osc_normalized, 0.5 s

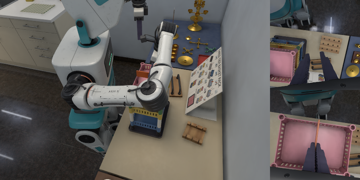R 345 -18 360, -23 7 -97, 28 96 0, 3. L 289 220 442, 0 0 -100, 0 100 0, 30. Base. Camera 316 -692 969, -6 68 -73, 100 3 -5

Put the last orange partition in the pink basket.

[0.006, 0.000, -0.199, -0.001, 0.000, 0.015, 1.00, 0.000, 0.000, 0.000, 0.000, 0.000, 0.000, 0.53, 0.000, 0.000, 0.000]
